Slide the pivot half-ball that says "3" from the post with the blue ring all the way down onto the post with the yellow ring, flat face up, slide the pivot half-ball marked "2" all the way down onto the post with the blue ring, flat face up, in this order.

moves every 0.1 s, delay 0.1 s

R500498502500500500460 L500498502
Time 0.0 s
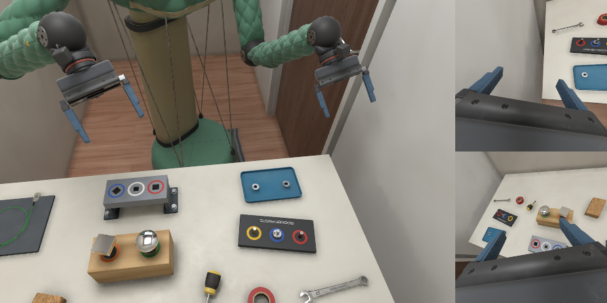C550 R440613360549562438417509444110e317631454 L582636404534561428409542493110e525674540

R505501500500500500460
R514506498501500501460 L500499501
R526512495502500502460
R537517492503500503470e518496457 L500499501
R544520490503500504500e524497450
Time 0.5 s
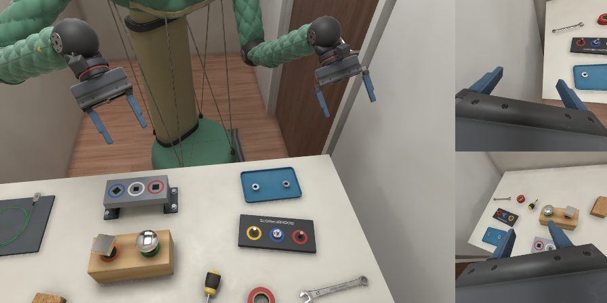C550 R451618357547565440417508445045e321630442 L582636404534561428409542493110e525674540

R546522490503499504500e527496449
R545522491503499504500e529497453
R546521491503500504500e535499454
R545521491504500503500e539503459
R546522490504499503500e543509465
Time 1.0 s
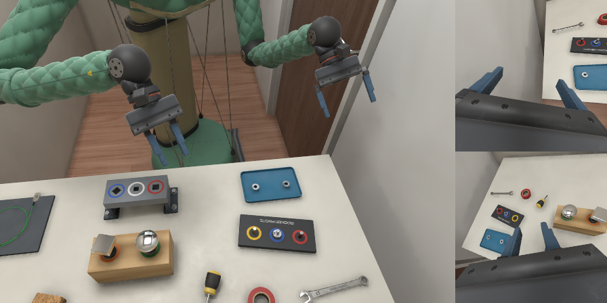C550 R476631351542572444417506445040e339629418 L582636404534561428409542493110e525674540

R547522490504499504500e549515470
R547522490503499504500e551518476 L500498501
R547522490503499503500e553520481
R547522491504499503500e555521484
R546521491504500503500e555519487 L499498502
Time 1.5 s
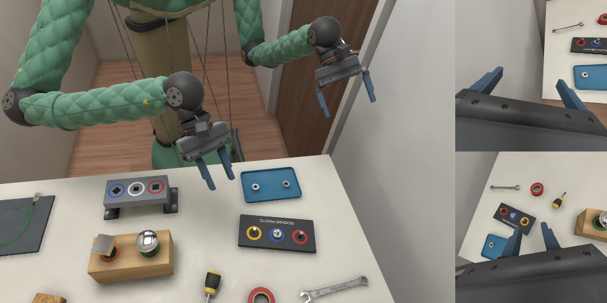C550 R502644345537578450417503444040e366638406 L582636404534561429409542493110e525674540

R546522490503500503500e556518489
R546521490503499503500e556515491
R545522491503499504500e555513493
R540524492503500503500
R530529493503500503500
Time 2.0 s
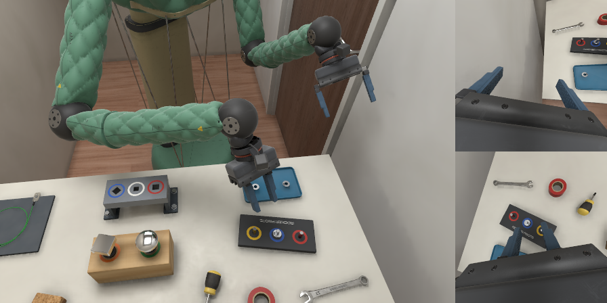C550 R526658339531584455417501444040e394646402 L582636404534561428409542493110e524674540

R518532494503499503500
R508533496503499502500e516508505
R502527498
R501521500
R501509500
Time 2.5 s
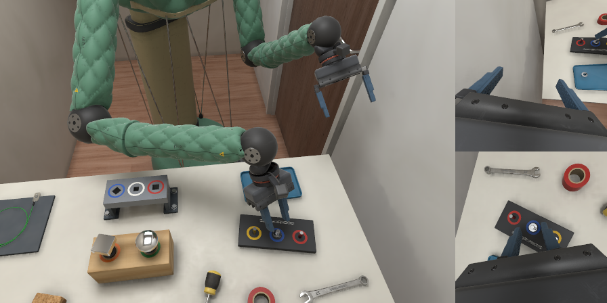C550 R532674337529586459418500443040e400649404 L582636405534561428409542493110e524674540

R500503500500500501500
R500499501
hold
hold
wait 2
R499496502
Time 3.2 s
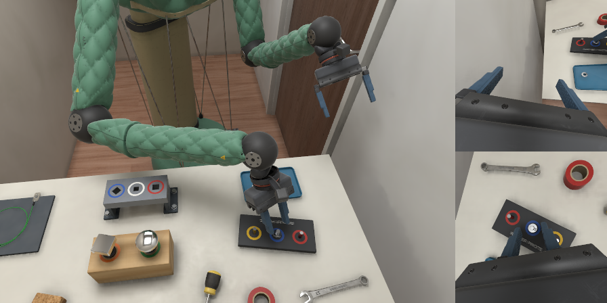C550 R532675336528587459418500443040e400649404 L582636404534561428409542493110e524674540

hold
hold
hold
R501505500
R503512498
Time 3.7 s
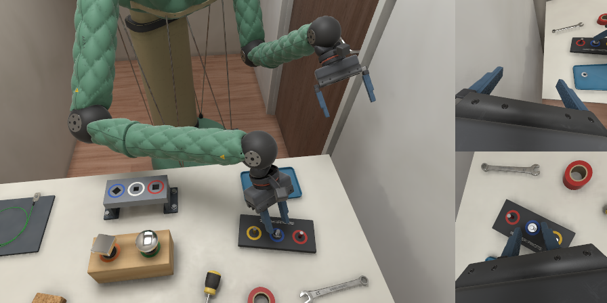C550 R532675337528587459418500443040e400649404 L582636404534561428409542493110e524674540

R502514498
R500513499e506505505
R500510501
R500506502
R500502501
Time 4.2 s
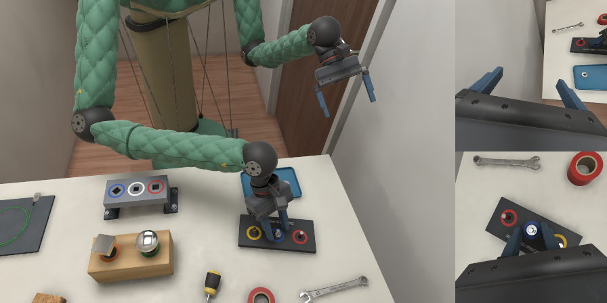C550 R533683336528587459418500443040e401650406 L582636404534561428409542493110e524674540

R500500501
hold
hold
R499499501
R499500502
hold
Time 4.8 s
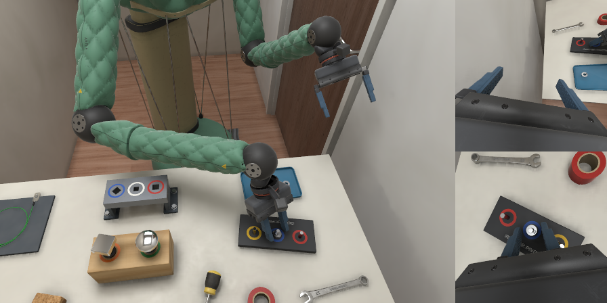C550 R533684335528587459418500443040e401651406 L582636404534561428409542493110e524674540

hold
hold
R500498501500500500460
hold
hold
R500498501
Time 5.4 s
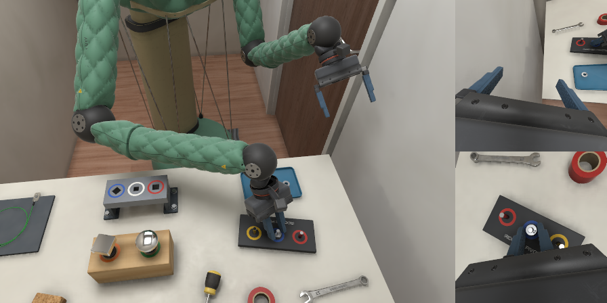C550 R533684336528587459418500443021e401651406 L582636404534561428409542493110e524674540

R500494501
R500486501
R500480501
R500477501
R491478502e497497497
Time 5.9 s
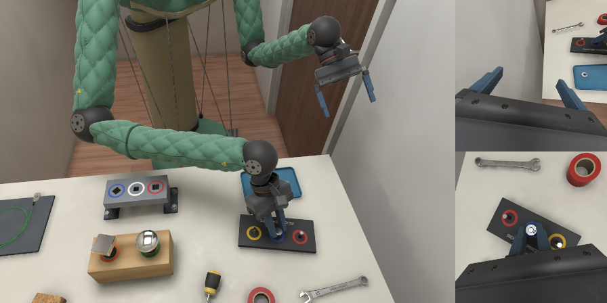C550 R533679336528587459418500443021e401649404 L582636404534561428409542493110e524674540

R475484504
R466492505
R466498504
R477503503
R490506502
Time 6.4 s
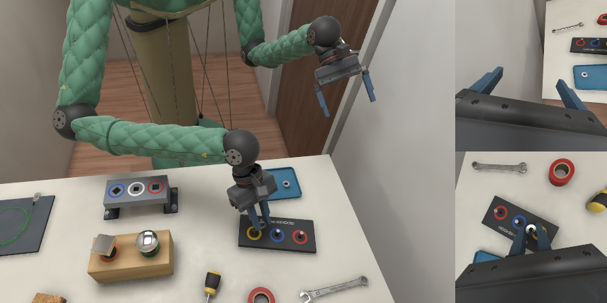C550 R519674337528587459418500443021e387646405 L582636405534561428409542493110e524674540

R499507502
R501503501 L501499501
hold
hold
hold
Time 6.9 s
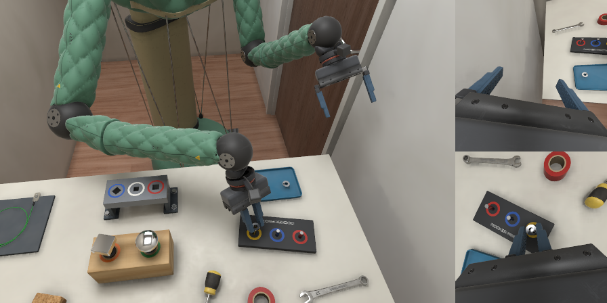C550 R518677337528587459418500443021e386646405 L582636404533561428409542493110e524674540

R499497501503500502500
R499498501507500504500e515500495
R500498501508500505500
R500499502508500506500 L500499501
R499498502505500504500
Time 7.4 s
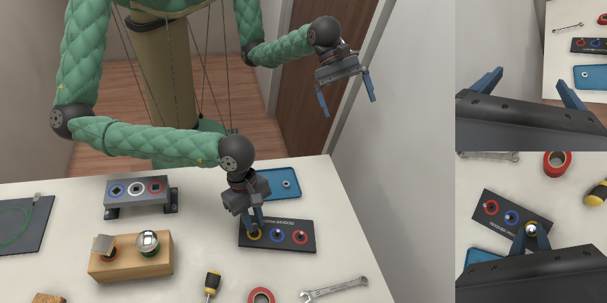C550 R517677337523592467418500443021e391645403 L582636404534561428409542493110e524674540

hold
hold
hold
R500498501
hold
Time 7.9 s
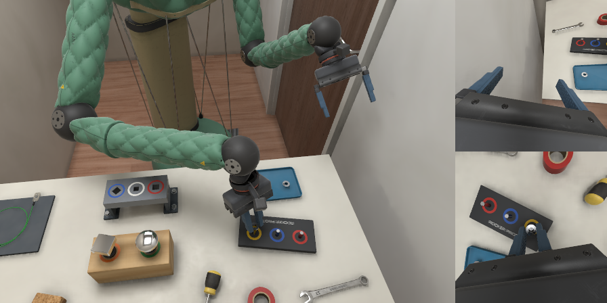C550 R517677337521593470418500443021e391645402 L582636404534561428409542493110e524674540

R501499501
R501499501
hold
hold
R500499501
R500500501
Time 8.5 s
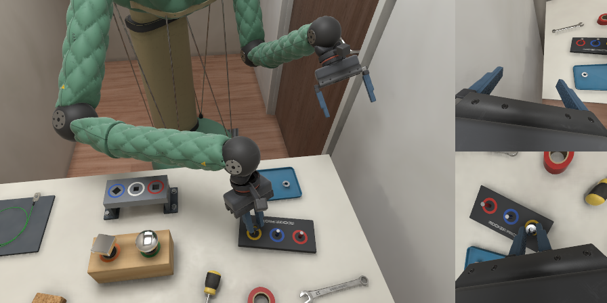C550 R518677337521593470418500443021e391645402 L582636404534561428409542493110e524674540

R500501501
R500501501
R500502502
R500503502
R500506501
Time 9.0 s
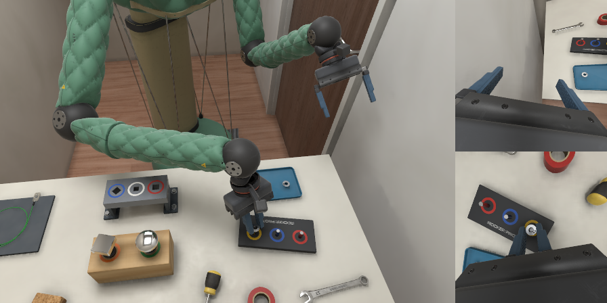C550 R518679337521593470418500443021e391645403 L582636404534561428409542493110e524674540

R500507501
R500510501
R500508501
R499505502
R499502502
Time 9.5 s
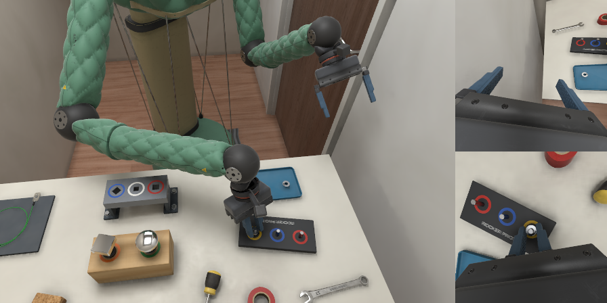C550 R518684337521593470418500443021e391646404 L582636404534561428409542493110e524674540

hold
R500499501
hold
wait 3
R499497501
hold
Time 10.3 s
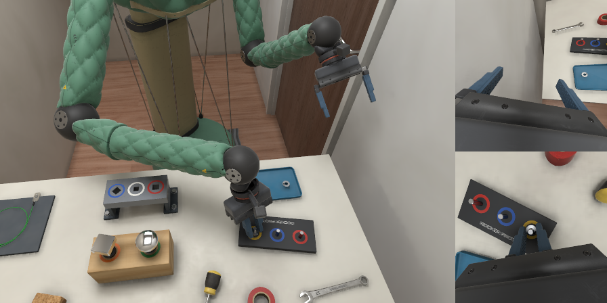C550 R518684337521593470418500443021e391646404 L582636404534561428409542493110e524674540

hold
hold
R500498502500500500519
hold
hold
R499498501
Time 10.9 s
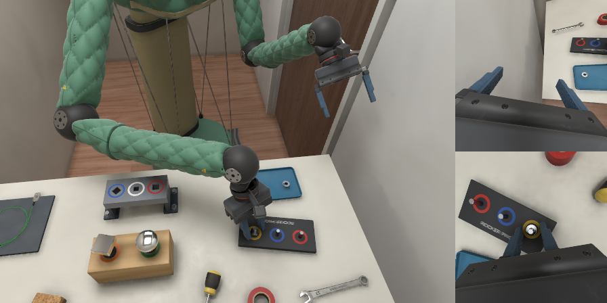C550 R518684337521593470418500443040e391646404 L582636404534561428409542493110e524674540

R499493501
R499483502e505500498
R500473505
R501466510
R507468518499498499500
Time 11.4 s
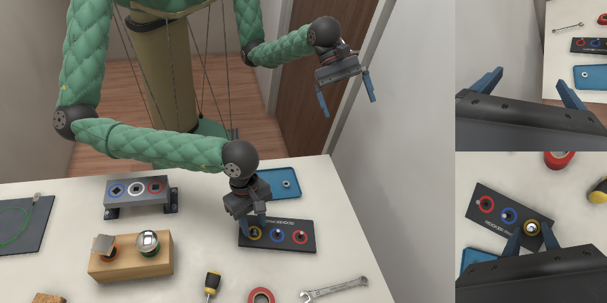C550 R517676338521593470418500443040e391645402 L582636404534561428409542493110e524674540

R517481532498493498500e508504502
R525493542498490497500e511510508
R529500546497489497500e512512509
R529502545497490497500e513512509
R530503547497489497500e514513511
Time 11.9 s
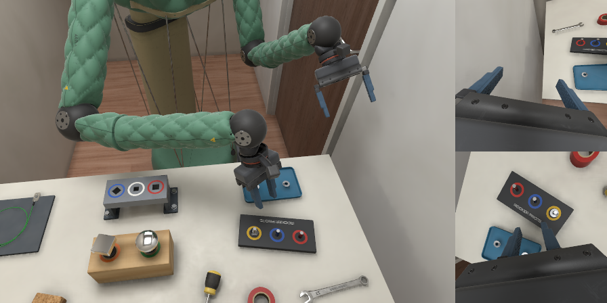C550 R528670357529591470427501432040e394649405 L582636404534561428409542493110e524674540

R529503545497489497500e514512511
R526506542496490497500e513511510
R521510533497492497500
R513513517498494497500
R506510505498496498500
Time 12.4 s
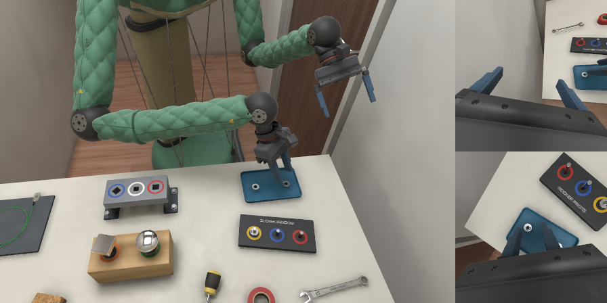C550 R541675377539587471440500420040e398654410 L582636404534561428409542493110e524674540

R502505502
hold
hold
hold
R502505500
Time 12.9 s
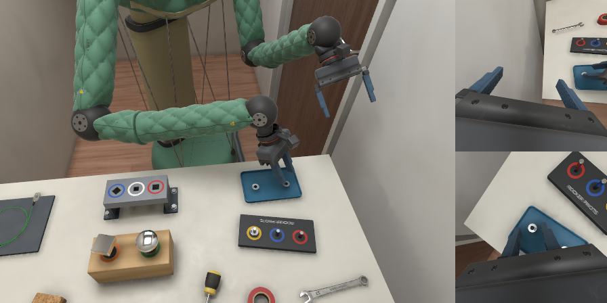C550 R542677377541586471442500419040e398654411 L582636404534561428409542493110e524674540

R504513499
R503516499e506505505
R501514500e504505506
R500511501500500500500
R499507501
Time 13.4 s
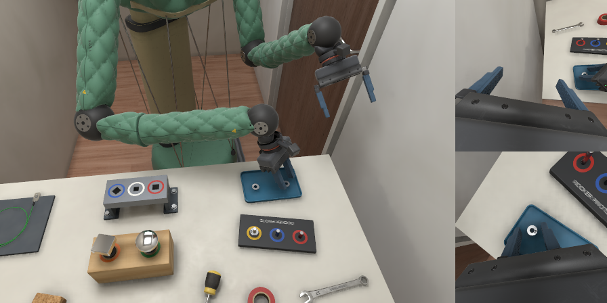C550 R544685377541587471442500419040e398656413 L582636404534561428409542493110e524674540

hold
hold
hold
R500499501
R500500501
hold
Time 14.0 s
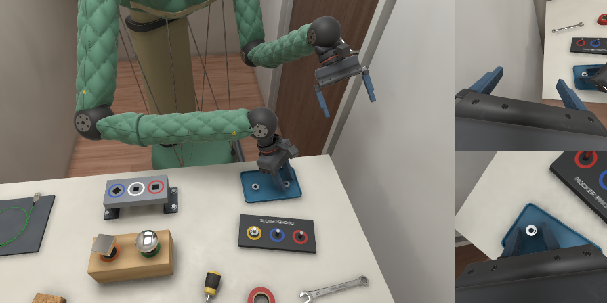C550 R544686377541587471442500419040e398656413 L582636404534561428409542493110e524674540

hold
hold
R500498501500500500460
hold
hold
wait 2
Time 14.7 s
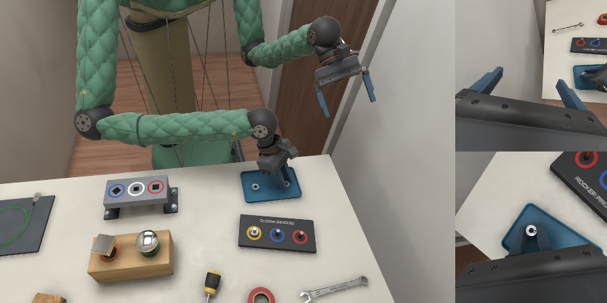C550 R544686377541587471442500419021e398656413 L582636404534561428409542493110e524674540

hold
R499493501
R499484501
R500475500e506496493
R500468499e507495492
R497469490500502500500e506493490
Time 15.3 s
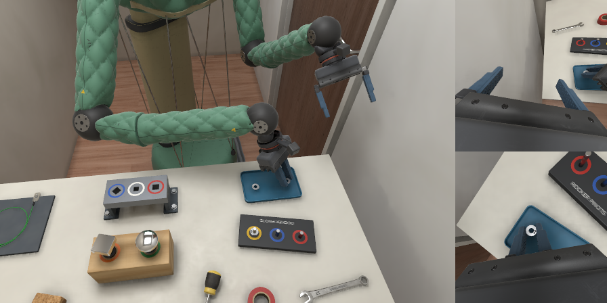C550 R543679376541587471442500419021e399654410 L582636404534561428409542493110e524674540

R493477476500505500500e505491489
R490487463500507500500e503492489
R487493454500509501500e503492490
R486497451500509501500e503492490
R486497450499509500500e504492490
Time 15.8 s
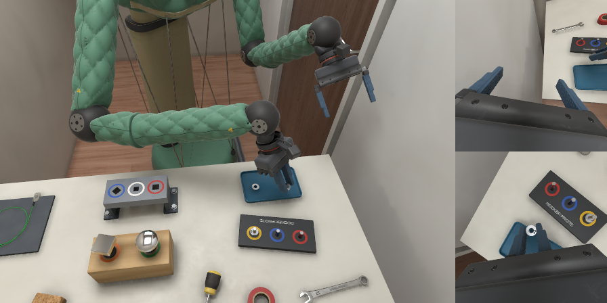C550 R539671358537587467433500426021e399649405 L582636404534561428409542493110e524674540

R486498455499509500500e505494492
R488498459499508500500e506495493
R491501470499506500500
R495507483499504500500
R498511494
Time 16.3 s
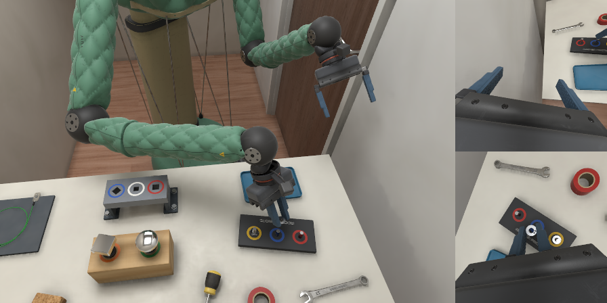C550 R533672336532587462423500436021e400647402 L582636404534561428409542493110e524674540

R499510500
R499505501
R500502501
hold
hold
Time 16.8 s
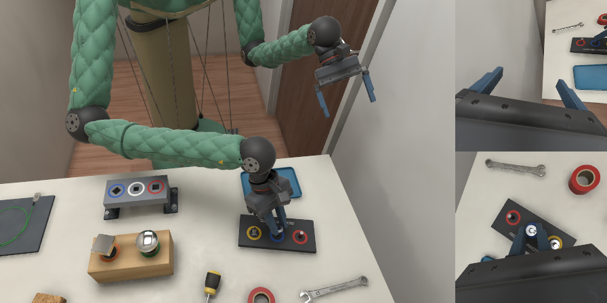C550 R533677335532587461423499436021e399647403 L582636404534561428409542493110e524674540

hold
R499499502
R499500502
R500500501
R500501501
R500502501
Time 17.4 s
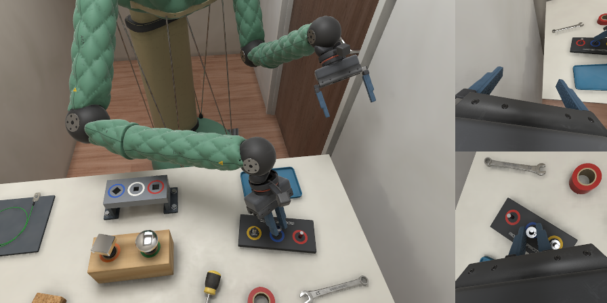C550 R533678335531587461423499436021e399648403 L582636404534561428409542493110e524674540

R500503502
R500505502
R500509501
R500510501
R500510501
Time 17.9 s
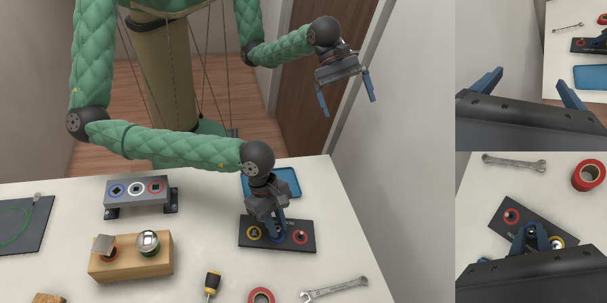C550 R533681336532586461423500436021e399648404 L582636404534561428409542493110e524674540

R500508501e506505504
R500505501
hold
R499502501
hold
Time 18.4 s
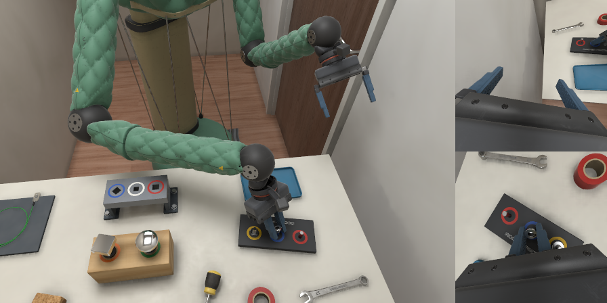C550 R533683336532586461423500436021e399649405 L582636404534561428409542493110e524674540

R499501501
R499499501
R499494501
R500488502501500500500
R500488502506500503500
R499493503512500506500
